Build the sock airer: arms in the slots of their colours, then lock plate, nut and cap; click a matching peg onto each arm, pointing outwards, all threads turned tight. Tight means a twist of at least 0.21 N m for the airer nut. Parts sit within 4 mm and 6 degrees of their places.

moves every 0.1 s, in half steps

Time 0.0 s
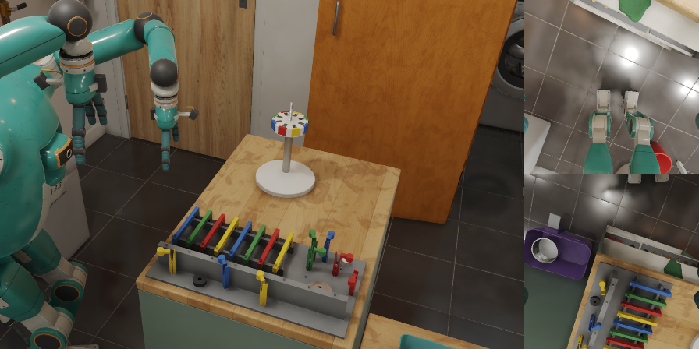C536 R414643478500600500498500600126t500425646i512574647m488574647e353610442 L437708566500600500501500400126t500575645i512426647m488426647e418648639

hold
R498490500e486484511 L500490500e500506500
R492472501500500498500e463452531 L498470500500500498500e498506500
R490454502499500496500e456432536 L498452500499500496500e489496498
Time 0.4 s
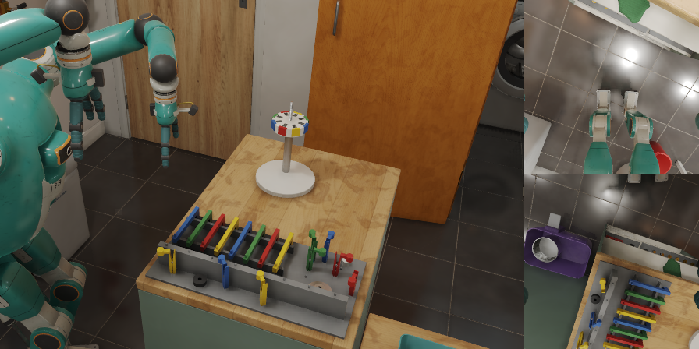C536 R413639478501600500498500600126t500425646i512574647m488574647e350606445 L437703566501600500501500400126t500575645i512426647m488426647e418649639

R494452501499500496500e472436523 L498452500e483488493
R502468500500500500500e493452509 L500468500e482492491
R512492498501500504500e509472505 L502494500501500504500e488510492
R516508499501500504500e516492501 L504512499e499522494
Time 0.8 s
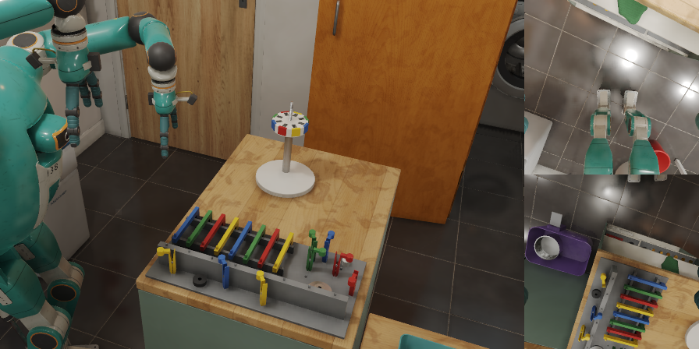C536 R413633478501600500499500600126t500425646i512574647m488574647e347595448 L437698566500600500501500400126t500575645i512426647m488426647e414648637

L502512502500500502500e504518497
R500500500500500500500
hold
L498496498500500500500
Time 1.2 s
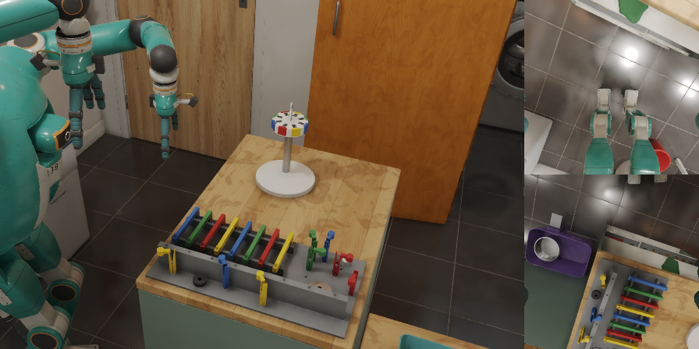C536 R414634478500600500499500600126t500425646i512574647m488574647e348595448 L437698566500600500501500400126t500575645i512426647m488426647e414650637

Rt500507500i500493500m500493500 L499502506499504496500t500492500i500508500m500508500
Rt500512500i500488500m500488500 L496512523500512486500t500488500i500512500m500512500
Rt500511500i500489500m500489500 L486528545499524474500t500489500i500511500m500511500
Rt500509499i500490499m500490499 L474550572499538460500t500491500i500511500m500511500
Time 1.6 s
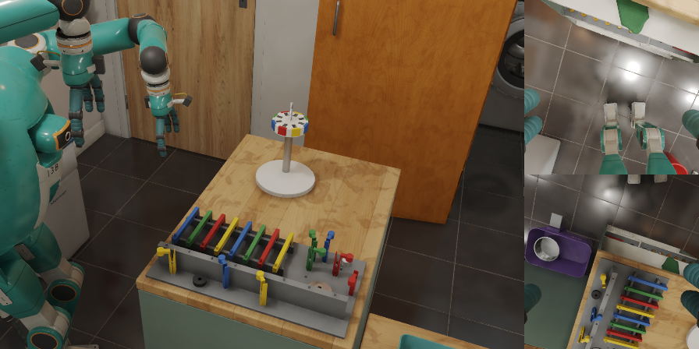C536 R414634478500600500499500600108t500437646i512562647m488562647e348595448 L436703573514599499488501401109t500564646i512438647m488438647e412651644

Rt500507500i500489500m500489500 L464574583496546456500t500493500i500511500m500511500
Rt500506500i500489500m500489500 L457592581492544465500t500494500i500511500m500511500
Rt500506500i500488500m500488500 L462604574490536477500t500494500i500511500m500511500
Rt500507500i500489500m500489500 L478610569492524489500t500494500i500511500m500511500
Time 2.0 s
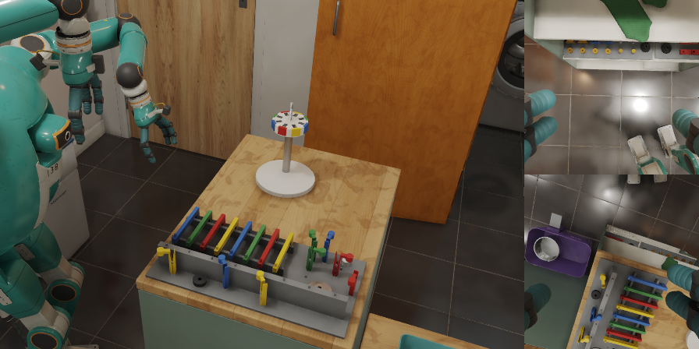C536 R414634478500600500499500600087t500444646i512549647m488549647e348595448 L428723589534593486460501408088t500556646i512451647m488451647e394660668

Rt500507500i500489500m500489500 L480612560493518497500t500493500i500511500m500511500e426534562
Rt500508500i500488500m500488500 L464612547492518503500t500492500i500511500m500511500e435530548
Rt500508500i500488500m500488500 L450612539491518506500t500491500i500512500m500512500e441534537
R500500500t500509500i500488500m500488500 L450616539493514507500t500491500i500512500m500512500e450538529
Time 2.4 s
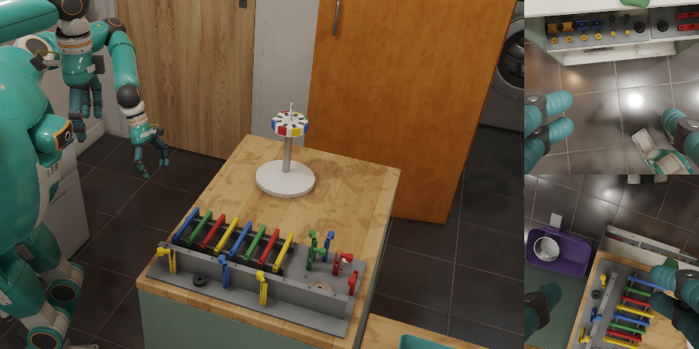C536 R414634478500600500498500600065t500453646i512535647m488535647e348595448 L420747599530593477449495414066t500546646i512464647m488464647e380668679

Rt500509500i500488500m500488500 L459614546495510509500t500491500i500512500m500512500e459536519
Rt500509500i500488500m500488500 L469614552497504509500t500491500i500511500m500511500e466534514
Rt500511500i500487500m500487500 L472616558501502508500t500489500i500506500m500506500
Rt500512500i500494500m500494500 L468616558503502506500t500488500i500505500m500505500
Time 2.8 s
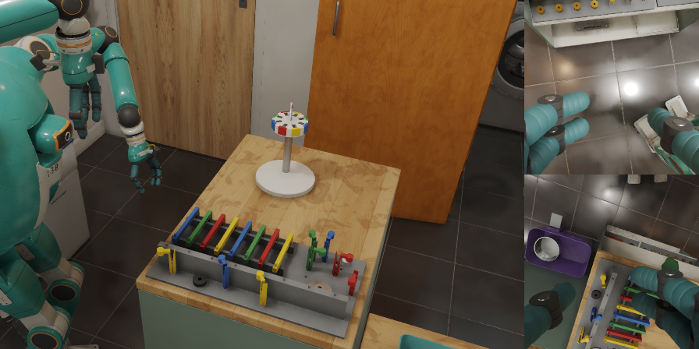C536 R414634478500600500499500600039t500465646i512521647m488521647e348595448 L412772610523594475446491416043t500535646i512475647m488475647e372676682

Rt500512500i500494500m500494500 L464612559503500506500t500487500
Rt500513500i500496500m500496500 L462610559505500507500t500491498i500509498m500509498
Rt500506499i500497499m500497499 L457610558507500507500t500497500i500501500m500501500
Rt500516494i500486495m500486495 L453610555507500505500t500498500i500499500m500499500e483548493
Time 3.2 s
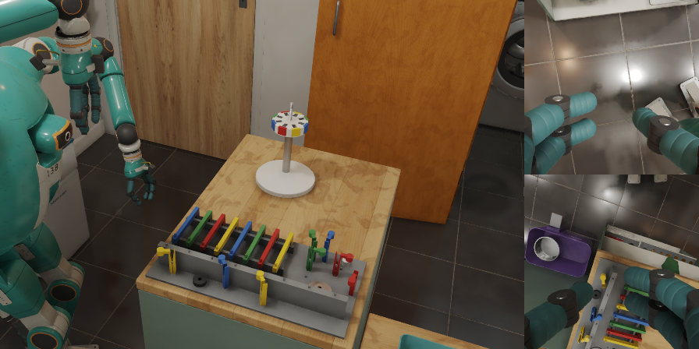C536 R414634478500600500499500600022t500478645i512517646m488517646e348595448 L403797622518596478446491416028t500525645i512480646m488480646e367686682

Rt500505500i500499500m500499500 L447608556507500505500
Rt500512496i500491497m500491497 L444606552507500507500
Rt500497502i500506502m500506502 L439606547507498507500
Rt500497501 L434604542509498507500
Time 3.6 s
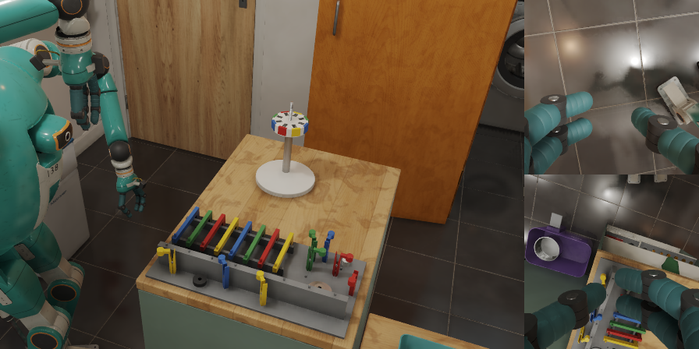C536 R414634478500600500499500600009t500486643i512512645m488512645e348595448 L390820633514598483447493416030t500524646i512477647m488477647e362698679

Rt500495503i500506502m500506502 L427602537509496507500
L424600530508494509500
L416598521508492511500
L411594512508492511500
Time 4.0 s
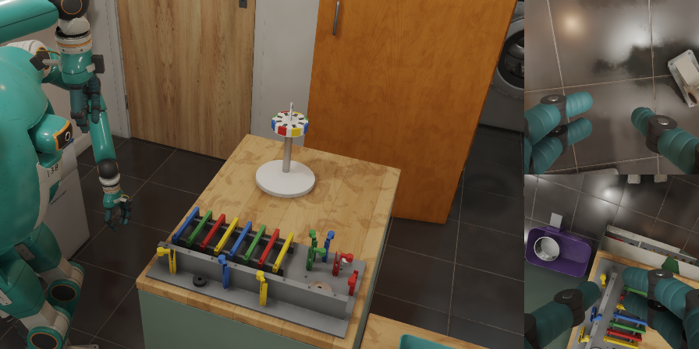C536 R414634478500600500499500600017t500482646i512516646m488516646e348595448 L373841638507599489451494413030t500524646i512477647m488477647e354713672

L405590500508490513500
L403582489507486515500
L407568478505486515500
L420550471503486516500
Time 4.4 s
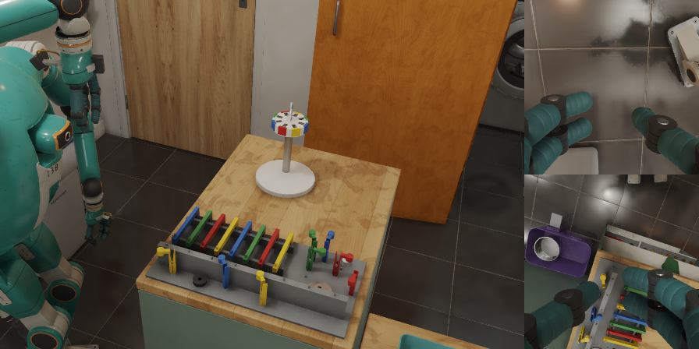C536 R414634478500600500499500600017t500482646i512516646m488516646e348595448 L352858635497600493460492409030t500524646i512477647m488477647e346726661

L438536472502490512500
L460522481501494508500
L478512490501496504500
L493504497
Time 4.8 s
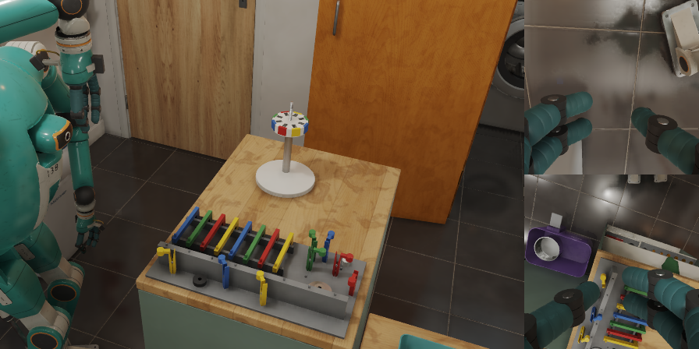C536 R414634478500600500499500600017t500482646i512516646m488516646e348595448 L344862631492599493465491407030t500524646i512477647m488477647e343731655

hold
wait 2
R499500496
R500500490502500498500
R503498481501500496500
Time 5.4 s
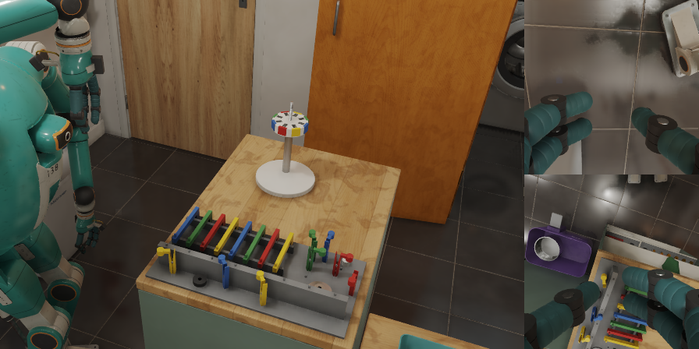C536 R414634477501600501499499600017t500482646i512516646m488516646e348596447 L344862631492599493465491407030t500524646i512477647m488477647e343731655

R504498475501502494500
R504500467501502494500
R505502461503500491500
R504504455504500489500
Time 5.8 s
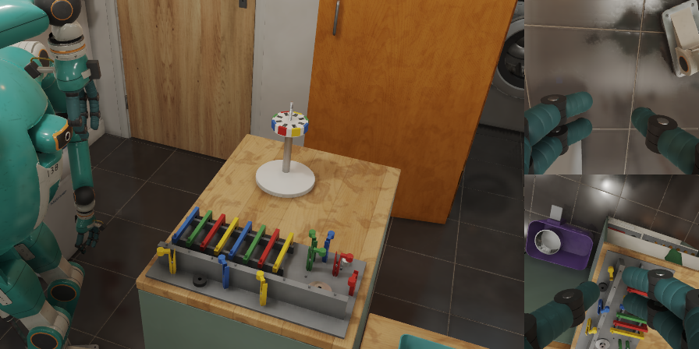C536 R415634471506600502499498600017t500482646i512516646m488516646e346599442 L344862631492599493465491407030t500524646i512477647m488477647e343731655

R505506448504498487500e481524463
R508508442504496487500e481528463
R510508439506494487500e485534458
R514514439506488487500e490544453
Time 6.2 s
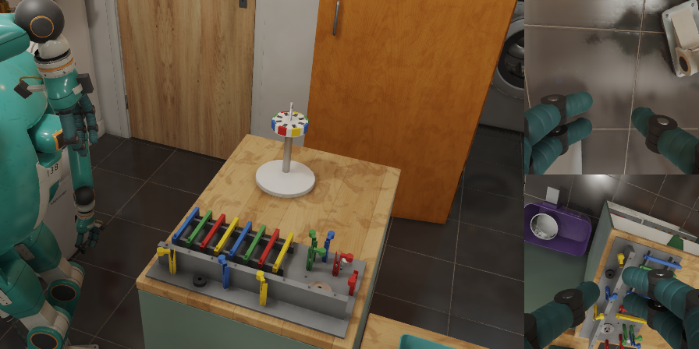C536 R417636459515599506496494600017t500482646i512516646m488516646e343605433 L344862631492599493465491407030t500524646i512477647m488477647e343731654

R516516438507482484500e490550453
R518524440509476484500e496556452
R521526446509468484500e500558453
R524526453509462482500e507556458
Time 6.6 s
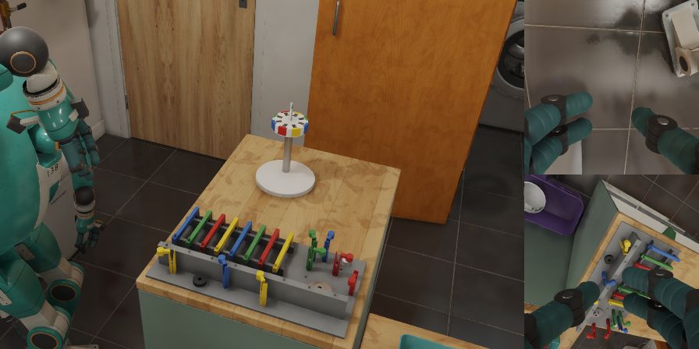C536 R422640447524595517477489597017t500482646i512516646m488516646e342617423 L345862631493599493465491407030t500524646i512477647m488477647e343731654

R528532461507458483500e512556465
R531534470507454483500e521556470
R535534480505450481500
R538534487504448479500
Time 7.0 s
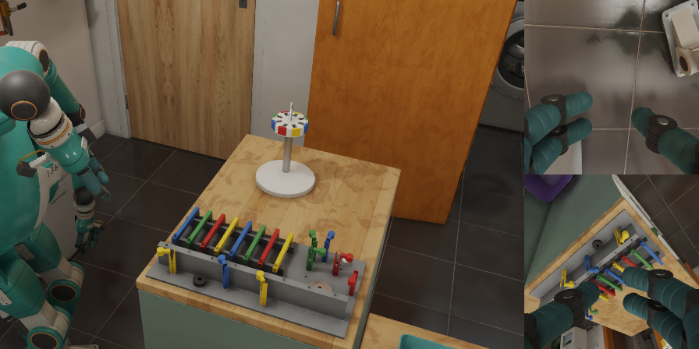C536 R428647441529590532444489582017t500482646i512516646m488516646e346629416 L345862631493599493465491407030t500524646i512477647m488477647e343731654

R544540496504446477500e540548483
R550540506502442475500e543540490
R552536519499440472500e548540494
R556540531497438472500e561540500
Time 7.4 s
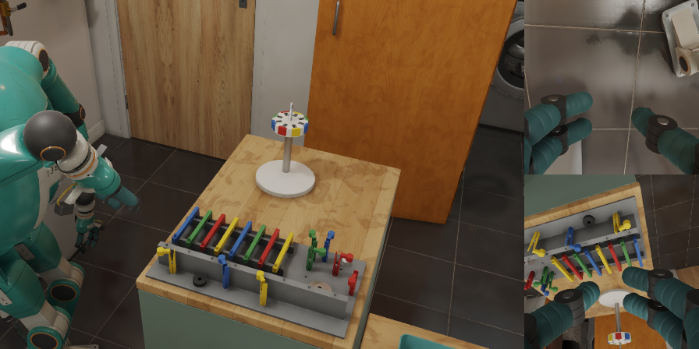C536 R439655443528584546414500551017t500482646i512516646m488516646e356640414 L344862631492599493465491407030t500524646i512477647m488477647e343731654

R560538540497436470500e566536505
R564538550494432468500e573528514
R561528558492432467500e571520520
R559528569490432467500e572512526
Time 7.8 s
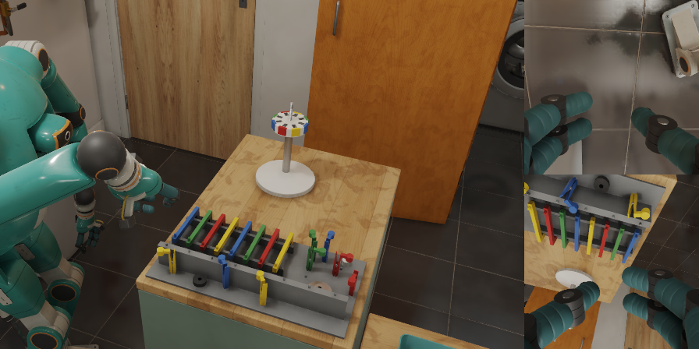C536 R451662454521581555403522504017t500482646i512516646m488516646e371646417 L345862631493599493465491407030t500524646i512477647m488477647e343731654

R555528574488430466500e570508530
R549522573488430466500e567500535
R543520570486432468500e561494538
R536518567486432468500e558486541
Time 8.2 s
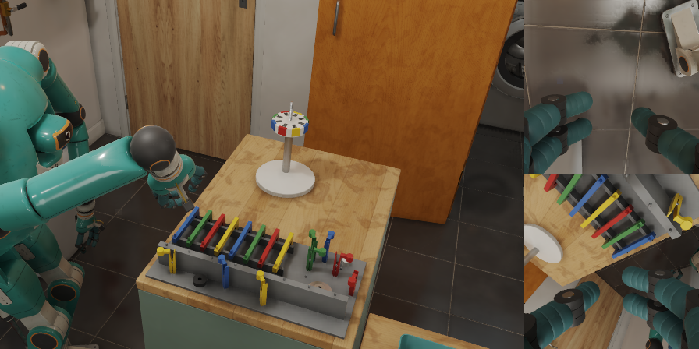C536 R462667470511582557421542455017t500482646i512516646m488516646e386646425 L345862631493599493465491407030t500524646i512477647m488477647e343731654

R531520564485432470500e554484543
R528514558485434470500e550478544
R523514551485434472500e544476543
R520512545485436474500e540474544
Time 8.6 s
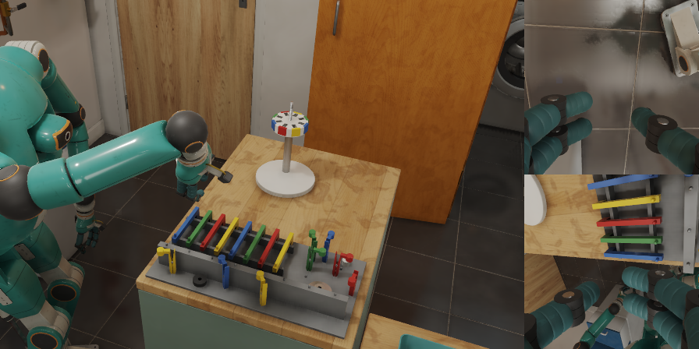C536 R467671483501586551464548420017t500482646i512516646m488516646e397642434 L344862631492599493465491407030t500524646i512477647m488477647e343731654

R517506540484438476500e534474545
R514506534484440476500e530470543
R513504530484440478500e524468543
R513498526484442480500e522468543
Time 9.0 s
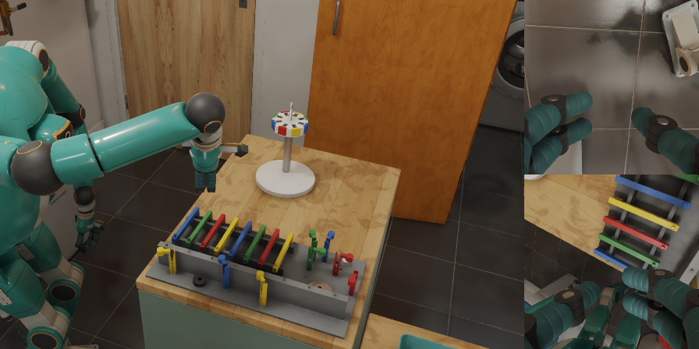C536 R470672490496592540511540409017t500482646i512516646m488516646e403636444 L345862631493599493465491407030t500524646i512477647m488477647e343731654

R512498522485444482500e522472543
R511490518485446482500e513468540
R509488515485450484500e513466540
R508490513485454486500e513470538
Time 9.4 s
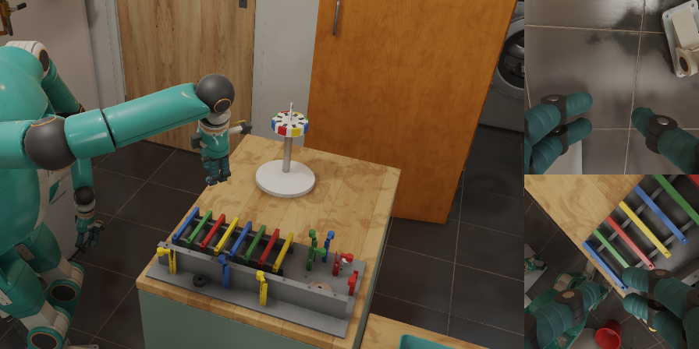C536 R472671494494596527551526418017t500482646i512516646m488516646e406629453 L345862631493599493465491407030t500524646i512477647m488477647e343731654

R510486510486456488500e509474537
R509484507486458488500e506472535
R507484505486460490500e504474532
R507480505486464492500e502476532
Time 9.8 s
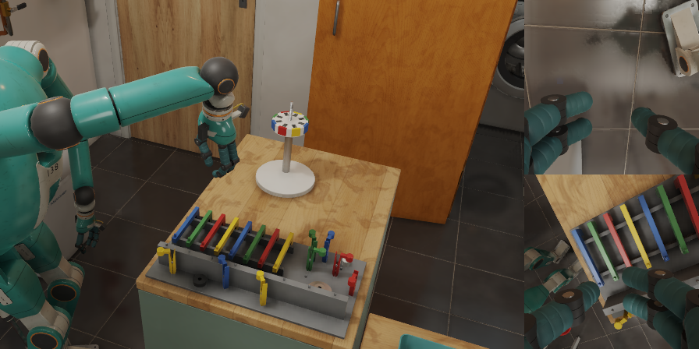C536 R474668495496599515576513436017t500482646i512516646m488516646e407624460 L345862631493599493465491407030t500524646i512477647m488477647e343731654

R507484503487468494500e499480529
R504480501489472494500e498476525
R504482501491476493500e498478521
R504484501491478495500e500484520
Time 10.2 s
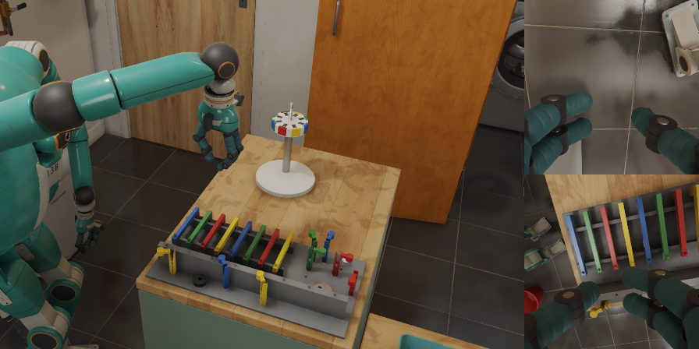C536 R475664495498600506588505453017t500482646i512516646m488516646e407619466 L344862631492599493465491407030t500524646i512477647m488477647e343731654

R502484502493482495500e501484516
R502490500493486497500
R502488500495490497500
R502494500496492499500
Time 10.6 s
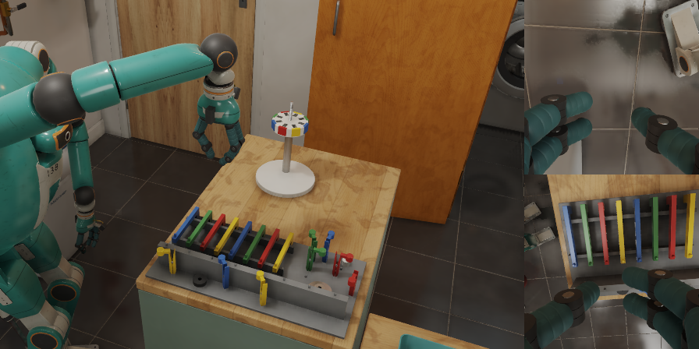C536 R476661495500600501593500463017t500482646i512516646m488516646e407617469 L344862631492599493465491407030t500524646i512477647m488477647e343731654

hold
hold
R500500500
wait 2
R498492500
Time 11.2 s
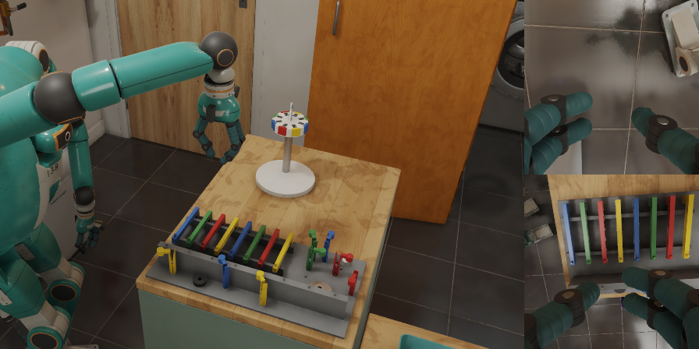C536 R476661495500600500594500465017t500482646i512516646m488516646e407617469 L344862631492599493465491407030t500524646i512477647m488477647e343731654

R496482501
R494472501
R494468501
R494472501
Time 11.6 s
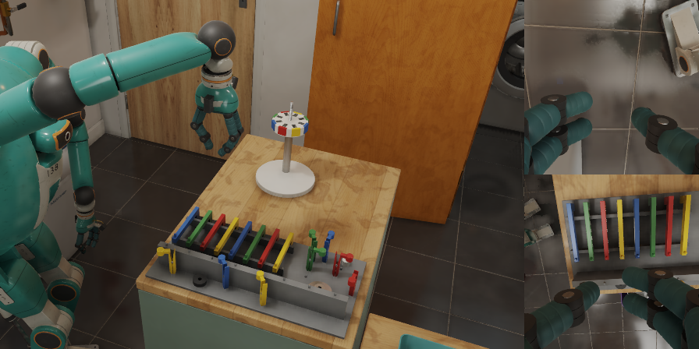C536 R475655495500600500594500465017t500482646i512516646m488516646e406615470 L344862631493599493465491407030t500524646i512477647m488477647e343731654

R496482501
hold
hold
hold
B501501500
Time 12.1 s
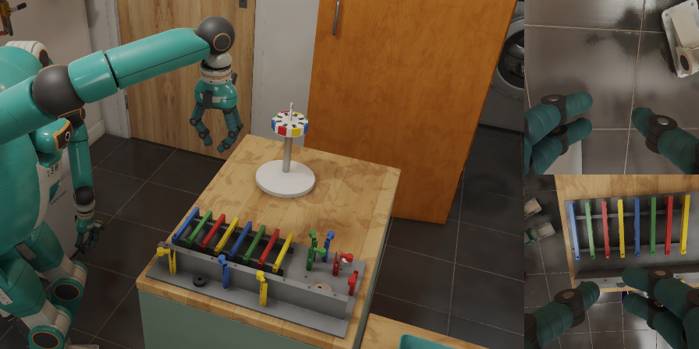C536 R475653495500600500594500465017t500482646i512516646m488516646e406614471 L344862631492599493465491407030t500524646i512477647m488477647e343731654

B504505502
R500500500 B509510504
B514515506
B518519508
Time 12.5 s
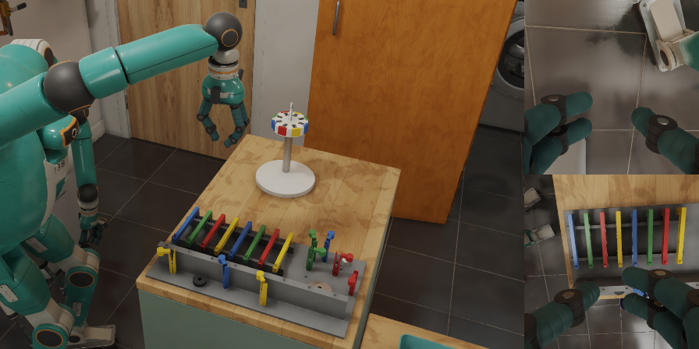C536 R479653502500600500594500466017t500482646i512516646m488516646e410614475 L348862636493599493466491406030t500524646i512477647m488477647e345731658

B522524510
B525528512
B528531513
B530534514
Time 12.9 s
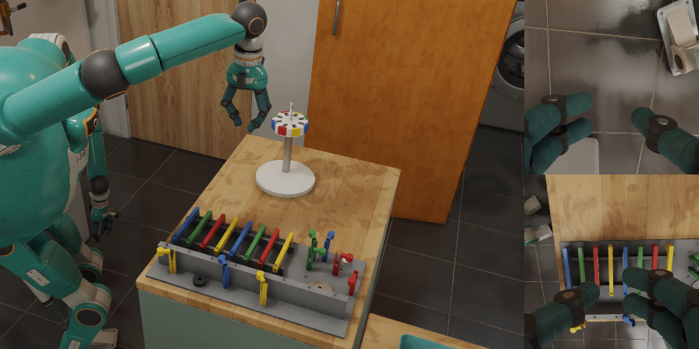C536 R492653520500600500595500469017t500482646i512516646m488516646e423614490 L355862649493599493470491405030t500524646i512477647m488477647e352731671

B532536515
B533537516
B534538516
B534538516
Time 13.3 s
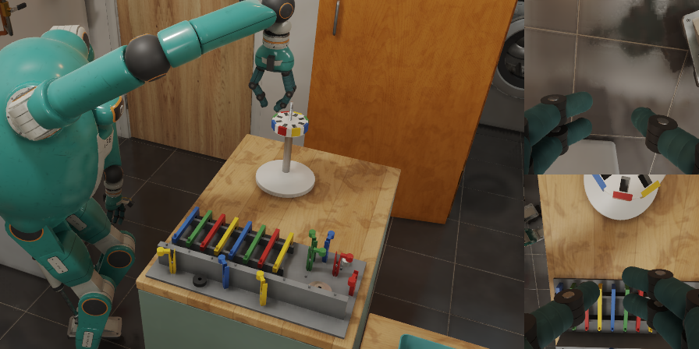C536 R507653544500600500597500474017t500482646i512516646m488516646e439614511 L365862667493599492474491404030t500524646i512477647m488477647e360731688

B533537515
B532535515
B530533514
B527530512
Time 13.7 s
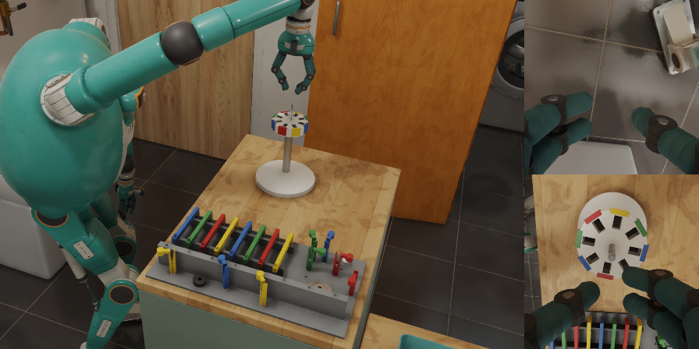C536 R520653567500600500598500478017t500482646i512516646m488516646e454614531 L373862683493599492478491403030t500524646i512477647m488477647e367731705

B524526511
B520522510
B516518508
B512514505
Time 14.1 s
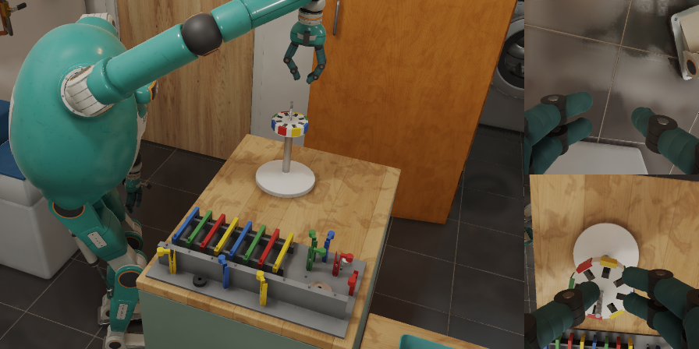C536 R528653582500600500598500481017t500482646i512516646m488516646e464614545 L377862694494599492481491402030t500524646i512477647m488477647e372731716

B508509503
hold
hold
hold
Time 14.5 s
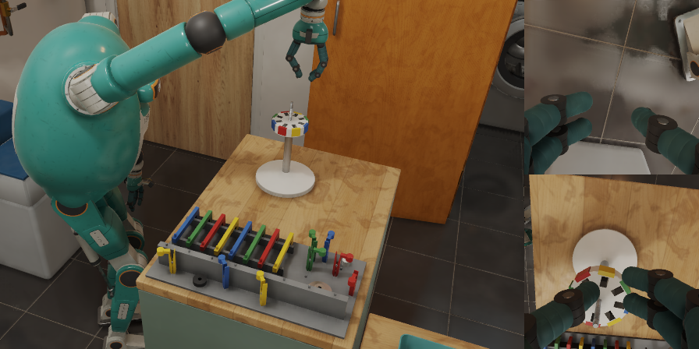C536 R529653584500600500598500481017t500482646i512516646m488516646e466614548 L378862695494599492481491402030t500524646i512477647m488477647e373731718

hold
hold
hold
hold
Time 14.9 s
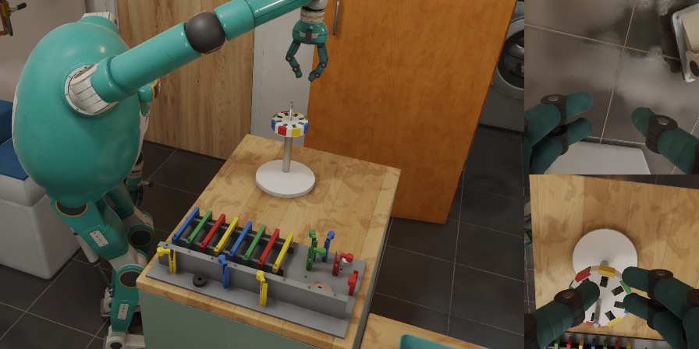C536 R529653584500600500598500481017t500482646i512516646m488516646e466614548 L378862695494599492481491402030t500524646i512477647m488477647e373731718

hold
R498496488
R495492470500502500500
R492502441
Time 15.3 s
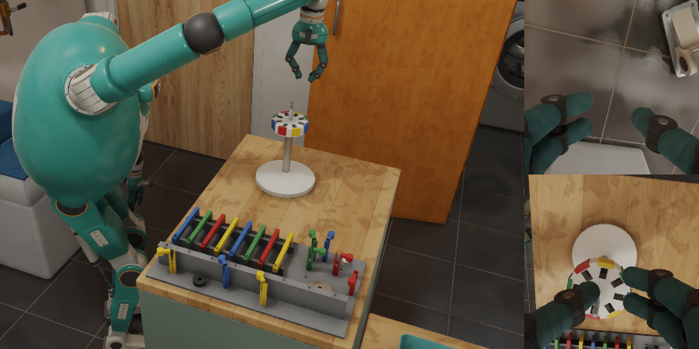C536 R528652579500600500598500480017t500482646i512516646m488516646e465614546 L378862695494599492481491402030t500524646i512477647m488477647e373731718

R487520415500504500500
R484534397500506500500
R483540393500506500500
R484544395500504500500e465514415
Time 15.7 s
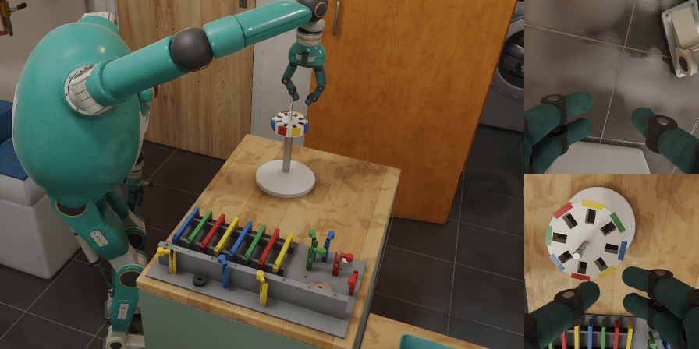C536 R526660558500600500597500477017t500482646i512516646m488516646e460616527 L378862695494599492481491402030t500524646i512477647m488477647e373731718

R486548397500504500500e467516425
R484548397500506500500
R484552395500506502500
R484550397500504500500
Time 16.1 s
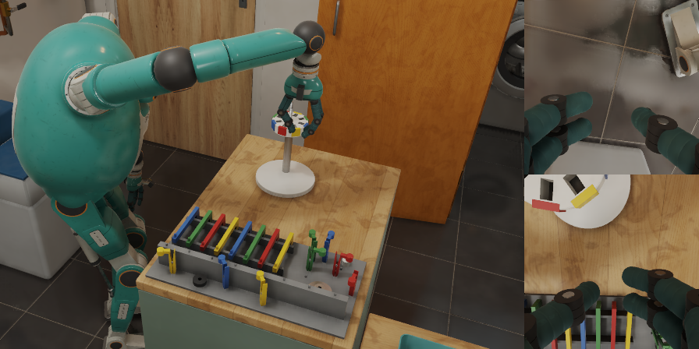C536 R523670535500600500596500473017t500482646i512516646m488516646e453620511 L378862695494599492481491402030t500524646i512477647m488477647e373731718

R484554399500504500500
R486554399500506500500
R486554399e471522462
R485556401498504500500
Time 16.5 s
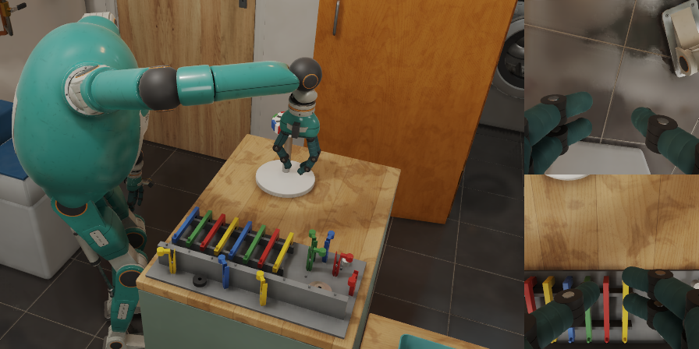C536 R520682514500600500595500470017t500482646i512516646m488516646e447626501 L378862695494599492481491402030t500524646i512477647m488477647e373731718

R485558403500506500500
R485562405500506500500
R486560409
R489556425498504498500
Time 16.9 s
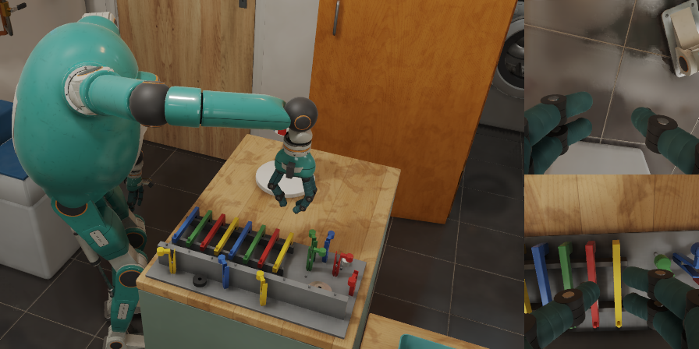C536 R517695494500600500594500467017t500482646i512516646m488516646e443632495 L378862695494599492481491402030t500524646i512477647m488477647e373731718

R492548444
R496536466
R497524482
R499512494
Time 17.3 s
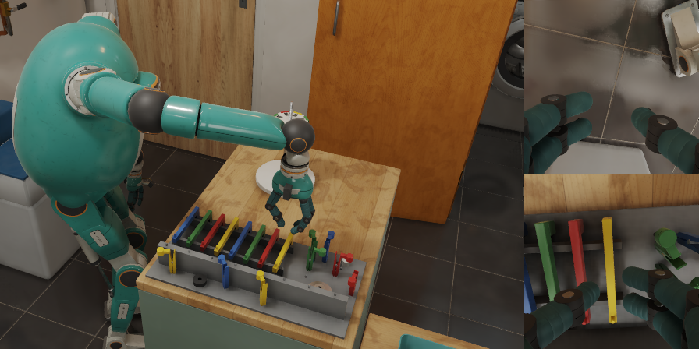C536 R517702487500600500594500466017t500482646i512516646m488516646e442635493 L378862695494599492481491402030t500524646i512477647m488477647e373731718

hold
hold
R498516500
R498534500
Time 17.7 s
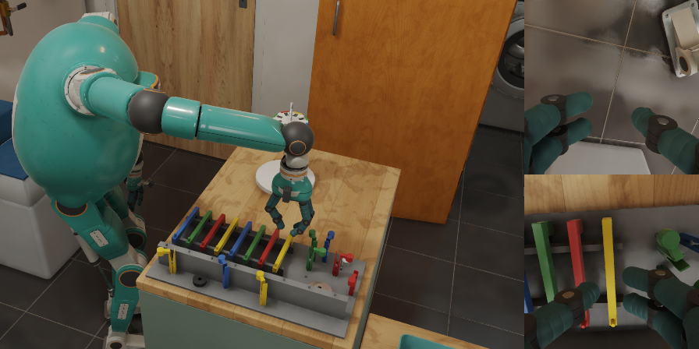C536 R516705487500600500594500466017t500482646i512516646m488516646e442635493 L378862695494599492481491402030t500524646i512477647m488477647e373731718

R498550498
R498554498
R498550498e508510501
R498540498t500505500i500496500m500496500e511502504
